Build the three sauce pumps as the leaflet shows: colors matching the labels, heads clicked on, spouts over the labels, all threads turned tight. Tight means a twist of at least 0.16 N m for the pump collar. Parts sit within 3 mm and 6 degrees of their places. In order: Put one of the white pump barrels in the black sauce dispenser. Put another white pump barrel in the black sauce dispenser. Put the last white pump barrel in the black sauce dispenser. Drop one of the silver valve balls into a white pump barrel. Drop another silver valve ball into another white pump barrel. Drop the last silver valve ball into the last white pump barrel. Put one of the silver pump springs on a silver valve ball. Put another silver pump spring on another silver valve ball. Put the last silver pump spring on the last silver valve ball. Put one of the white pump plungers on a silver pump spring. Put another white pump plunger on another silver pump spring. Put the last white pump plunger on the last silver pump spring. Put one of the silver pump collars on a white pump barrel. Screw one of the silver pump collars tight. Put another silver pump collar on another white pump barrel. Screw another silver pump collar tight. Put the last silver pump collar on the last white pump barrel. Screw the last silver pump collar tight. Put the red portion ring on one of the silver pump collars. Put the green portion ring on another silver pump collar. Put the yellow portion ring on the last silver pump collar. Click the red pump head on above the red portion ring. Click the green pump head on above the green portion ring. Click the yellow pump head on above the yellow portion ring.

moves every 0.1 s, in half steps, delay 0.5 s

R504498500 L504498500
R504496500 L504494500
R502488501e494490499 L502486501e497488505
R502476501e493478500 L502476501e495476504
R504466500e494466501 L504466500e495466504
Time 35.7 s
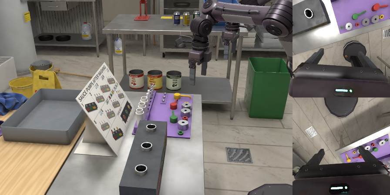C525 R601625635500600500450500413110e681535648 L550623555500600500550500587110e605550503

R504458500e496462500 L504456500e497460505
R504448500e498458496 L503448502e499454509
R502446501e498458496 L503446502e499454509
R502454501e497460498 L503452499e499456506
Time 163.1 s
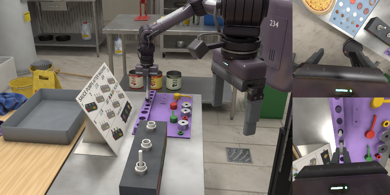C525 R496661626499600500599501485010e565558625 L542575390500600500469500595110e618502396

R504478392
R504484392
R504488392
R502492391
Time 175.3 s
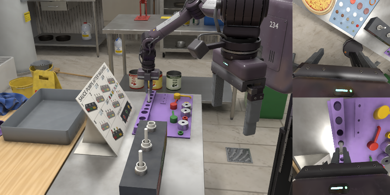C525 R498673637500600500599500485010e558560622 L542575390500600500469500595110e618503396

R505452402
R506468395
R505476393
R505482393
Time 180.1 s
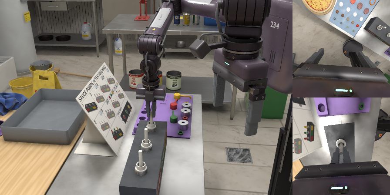C525 R502652531499600500599501485010e526551592 L543575390500600500469500595110e618503396

Re498494496
hold
R503498502
hold
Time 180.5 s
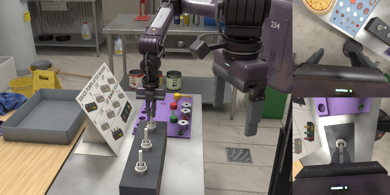C525 R501652531500600500599500485010e526551592 L542575390500600500469500595110e617503396

hold
R503500502499500502539
R513504513
R525510527500498500500
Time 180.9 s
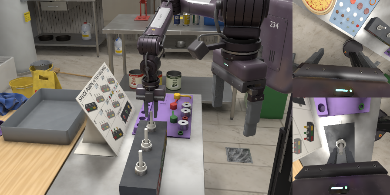C525 R501653531500600501599500485028e526550592 L542575390500600500469500595110e618502396

R544520551500494500500
R560530570500494500500
R566532579498494499500
R567532582500492500500e568530573
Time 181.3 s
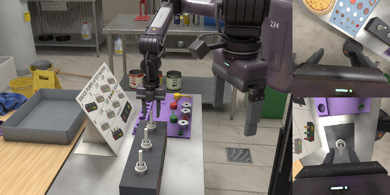C525 R503653532499600500599501485057e527551594 L542575389500600500469500595110e618502396

R566532579500492500500e578530565
R567534577500494500500e583524559
R566536576500494500500e586516551
R564542575500492500500e584510543
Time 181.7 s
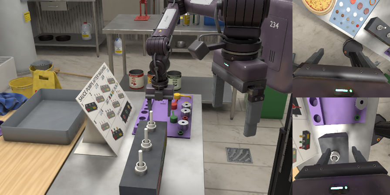C525 R516659548500600500600500490067e537554607 L542575390500600500469500595110e618502396

R558552569500494500500
R549560558500496500500
R532554536500496500500
R516542517
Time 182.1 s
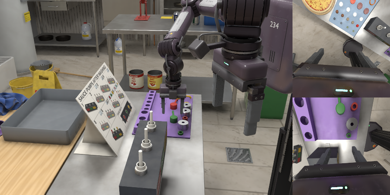C525 R530668565500600500600500496067e556559621 L542575390500600500469500595110e618503396

R505522503
hold
R503498499
hold
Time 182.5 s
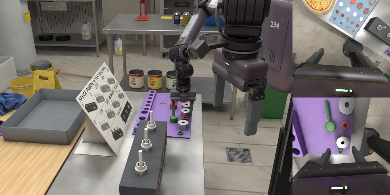C525 R538679575500600500600500499067e566560625 L543575390500600500469500595110e618503396

hold
hold
R501510498
R499522497
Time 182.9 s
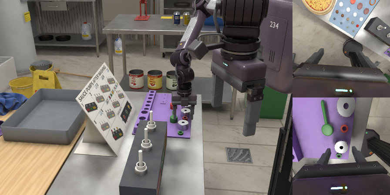C525 R539682576500600500600500499067e565561625 L542575390500600500469500595110e618503396

R501532498
R503538499
R502534501502500501500e473516486
R502526501e484514492
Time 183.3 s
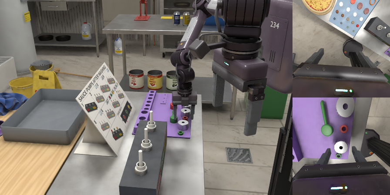C525 R539683576500600500600500499067e564561625 L542575390500600500469500595110e618503396

hold
R503502499
hold
R501500498500500500475
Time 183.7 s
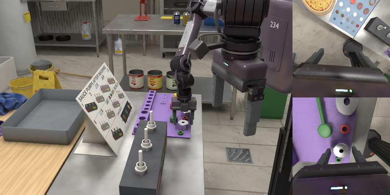C525 R539691576500600500600500499067e558563622 L542575390500600500469500595110e618503396

hold
R502498501
hold
hold
hold
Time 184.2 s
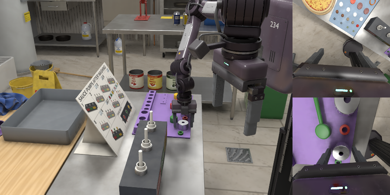C525 R539692576500600500600500499067e557565621 L542575390500600500469500595110e618503396

hold
hold
hold
R501498498500500500490
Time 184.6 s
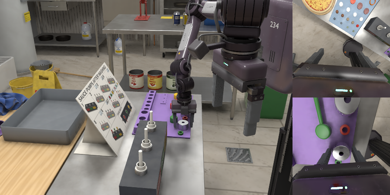C525 R539692576500600500600500499050e557564621 L542575390500600500469500595110e618503396

hold
hold
hold
hold
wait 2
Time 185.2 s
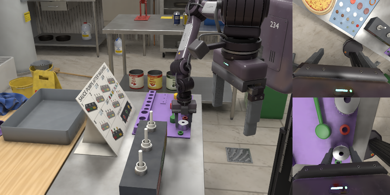C525 R539692575500600500600500499050e557564621 L542575390500600500469500595110e618503396

R503482499
R500460496500496500500
R494436482500486500500
R489416465500476500500
R482414446500464500500
R476422433500454500500
R472432424500448500500
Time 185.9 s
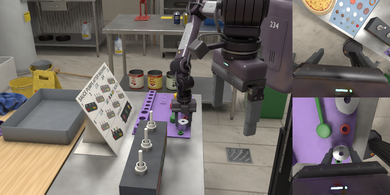C525 R538686575500600500600500502050e559563623 L542575390500600500469500595110e618503396

R468440419501444498500
R468446414501440498500
R468452412500438500500
R469456410500438500500
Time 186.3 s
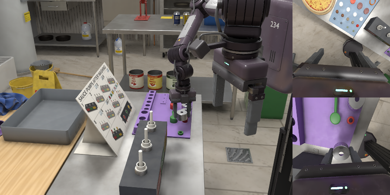C525 R534670564500600500597501526050e559561623 L543575390500600500469500595110e618503396

R467458409500438500500
R466462406499436502500e426474414
R465466405499436502500e433460407
R464466407500434500500e443458406
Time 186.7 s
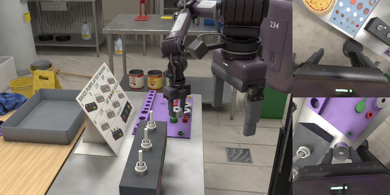C525 R526657543500600500571500570050e542561612 L542575390500600500469500595110e618503396

R464468407500434500500e454462403
R466468406500436500500e464452402
R465466408499436502500e475456404
R464466410499434502500e483466402
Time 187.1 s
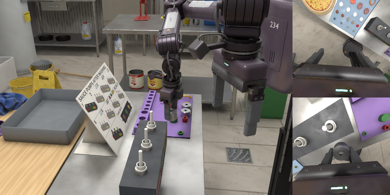C525 R519650525500600500535500594050e526556593 L542575390500600500469500595110e618503396

R465468408498434499500
R464468407498434499500
R464472407499434502500
R464488410499434502500
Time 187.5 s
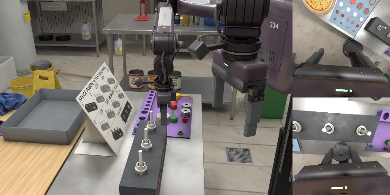C525 R509642502499600501479499598050e518546572 L542575389500600500469500595110e618503396

R467506416500440500500
R480522445500460500500
R490528478499480502500
R498520499
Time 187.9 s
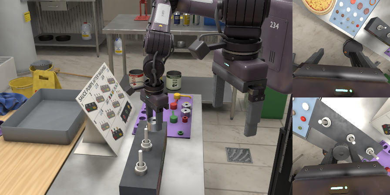C525 R501637480500600500434500576050e517541551 L542575389500600500469500595110e618503396

hold
hold
hold
hold
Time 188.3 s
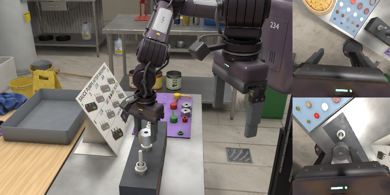C525 R497641469500600501417499556050e519543536 L542575389500600500469500595110e618503396

hold
R501498506
hold
hold
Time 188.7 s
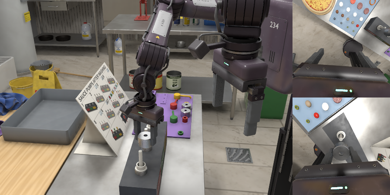C525 R497642470500600500417500556050e519544536 L542575390500600500469500595110e618503396

hold
hold
hold
R491506488
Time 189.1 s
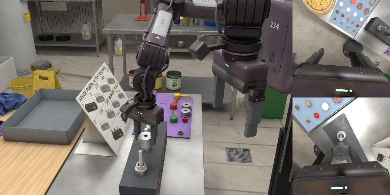C525 R497642470500600500417500556050e519544536 L542575389500600500469500595110e618503396

R483512475
R483512475
R487510483
R494514494
R501522503
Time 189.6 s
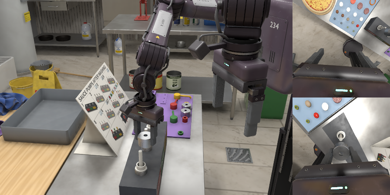C525 R497642470500600500417499556050e519544534 L542575389500600500469500595110e618503396

R502524504
R502522504
R501518503
R502514501
